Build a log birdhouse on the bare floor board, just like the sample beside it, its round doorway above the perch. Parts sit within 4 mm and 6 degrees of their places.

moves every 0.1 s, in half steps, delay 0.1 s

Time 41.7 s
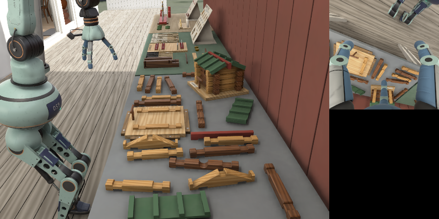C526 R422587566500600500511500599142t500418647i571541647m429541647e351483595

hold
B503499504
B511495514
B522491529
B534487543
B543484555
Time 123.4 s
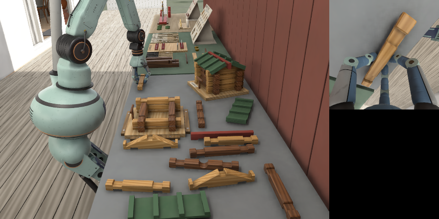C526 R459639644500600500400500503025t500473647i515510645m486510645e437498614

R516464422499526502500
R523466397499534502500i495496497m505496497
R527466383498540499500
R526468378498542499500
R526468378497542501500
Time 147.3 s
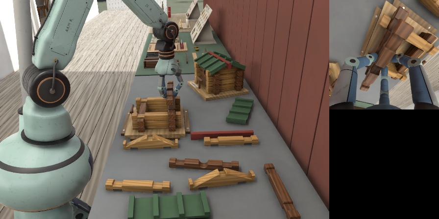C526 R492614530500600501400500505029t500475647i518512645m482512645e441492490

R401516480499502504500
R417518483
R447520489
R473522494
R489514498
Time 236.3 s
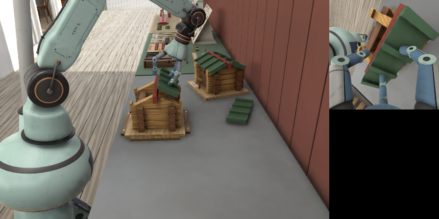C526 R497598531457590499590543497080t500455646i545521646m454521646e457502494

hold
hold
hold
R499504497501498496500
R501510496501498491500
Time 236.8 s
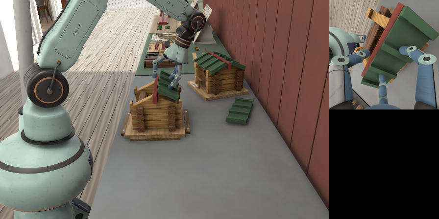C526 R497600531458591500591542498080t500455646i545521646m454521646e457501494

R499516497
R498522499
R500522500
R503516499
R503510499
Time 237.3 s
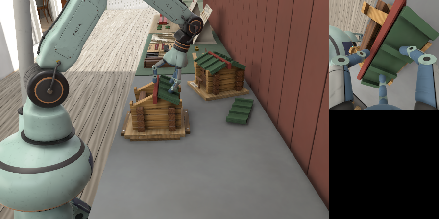C526 R497605531461592500592539499080t500455646i545521646m454521646e457502495

R502508501
R500504500
Ri486498499
hold
R500504500500500500500
Ri487496499m513496499
R497502501t500496500i492499500m508499500
R497500501t500490501i501504501m499504501
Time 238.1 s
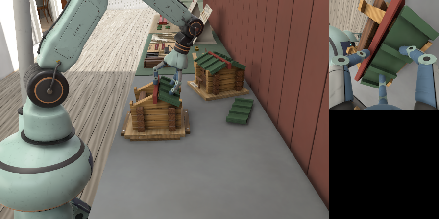C526 R497606531461592500592539499080t500455646i545519646m454520646e457502495

R497498501t500486501i507508501m494508501
R497498501i508509500m493508500
R497498501i507509500m494508500
Ri502505500m498504500
R498496499i500502500
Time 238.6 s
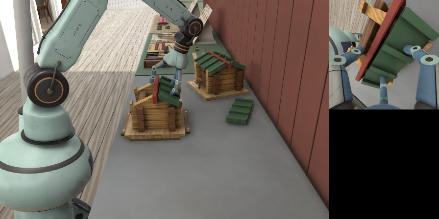C526 R497605531461592500592539499105t500441647i553531647m447530647e457502495

R500496500i499500500m501500500
Ri499499500
hold
hold
R500480500
R503460499
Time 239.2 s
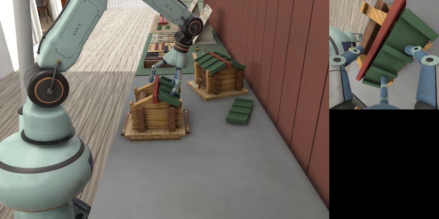C526 R497604531461592500592539499104t500441647i552530647m447530647e456501494

R510450499499502497500
R523454501499504494500
R554476502497508491500
R583500505494512487500
R607518506494514484500
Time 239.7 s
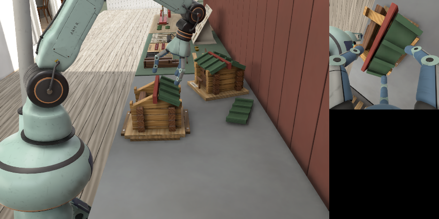C526 R505595531466594500594534494104t500441647i552530647m447530647e458502494

R615528504494516479500
R610544504494518479500
R605558505497518479500
R599574506498516482500
R595582505498514482500
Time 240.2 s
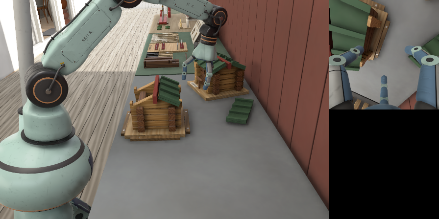C526 R535606533482598500596517478104t500441647i552530647m448530647e474519498

R590586505498514482500
R586584504499514483500
R578576502499512483500
R567564504500510486500
R548546503501508488500
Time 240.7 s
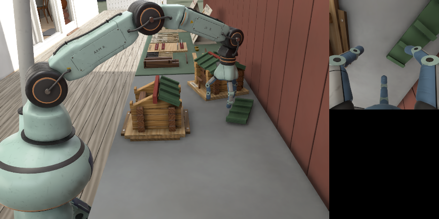C526 R558627534496600500594504466104t500441647i552530647m448530647e486540502

R531530501
R514514500501502496500
R504504501
hold
hold
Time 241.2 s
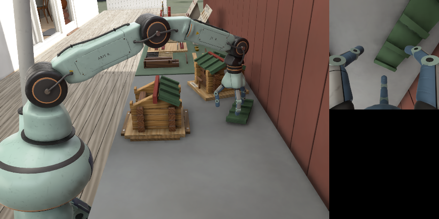C526 R564632534500600500593500463104t500441647i552530647m448530647e488545502

R500512500
R501524498
R501532498
R501534498t500505500i495497500m505497500
R501528498t500511500i490494500m510494500
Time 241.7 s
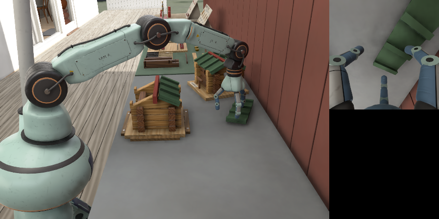C526 R564637534500600500593500463104t500441647i552530647m448530647e489548502

R500520500i490494500m510494500
R500510500t500507500i500500499m504498500
Rt500504500i501502500m500501500
Rt500493500i497499500m503499500
Rt500496499i491496500m508496499
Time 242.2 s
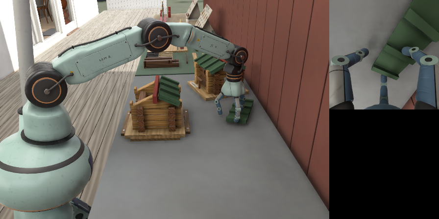C526 R564641534501600500593500463087t500452647i547527646m453526647e489549502

Rt500501499i487493499m513494499
hold
Rt500503500m512495499
hold
Ri488495500
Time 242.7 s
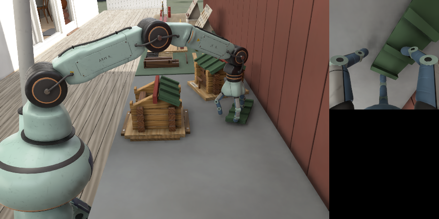C526 R565641534501600500593499463084t500452646i546524646m454522646e489549502

hold
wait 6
R496484502499498502500
R489462502500490500500
R473432504499470497500
R457408507497450493500
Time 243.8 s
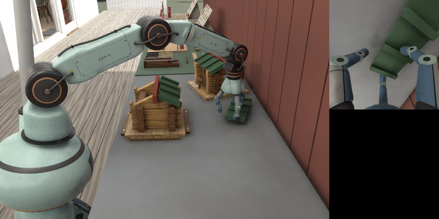C526 R562633534502600500596499473083t500452646i546522647m454522646e486541502

R444400508496438492500
R438394509496430492500
R438398509496430492500
R437398511494430494500
R437396511493428493500
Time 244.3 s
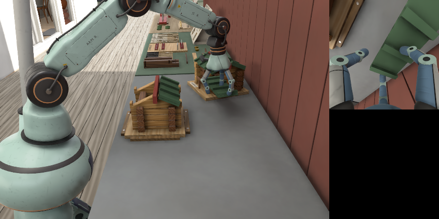C526 R548608536510600500595491529083t500452646i545521647m454522646e468513499

R440402511491430492500
R438416509490430493500
R441440509489434495500
R440460511488432492500
R440476511487432491500
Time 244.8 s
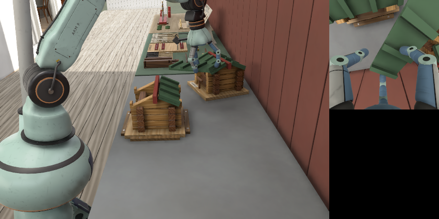C526 R531587539518598500556490582083t500452646i546521647m454522646e450497494

R438486509486432493500
R438494509484432494500
R438500509483434493500
R437502511483432493500
R438504509481432492500
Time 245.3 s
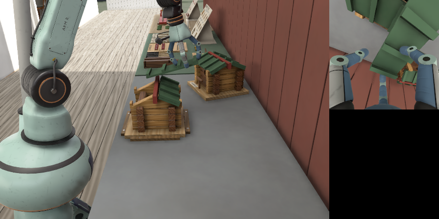C526 R515584542526597499494503600083t500452646i546521647m454522646e437490489

R438508509481434492500
R438510509480434494500
R440510511477434494500
R438512509476434493500
R438514509476434493500
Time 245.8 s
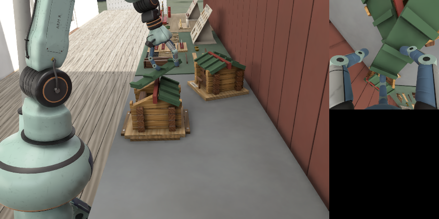C526 R496587545535594499433525569083t500452646i546521647m454522646e429486485

R438516509476434493500i488498499
R440516511476438493500
R444516508476442493500
R450518507477448494500
R462526506483462496500
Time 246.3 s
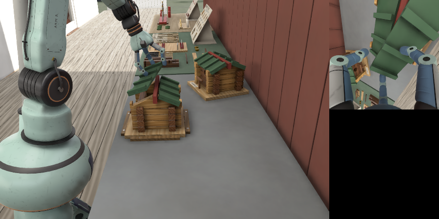C526 R482591547541591500411540519083t500452646i545522647m454521646e424485484

R473532504487472498500
R486534503491484499500
R494530501
R498518499
hold
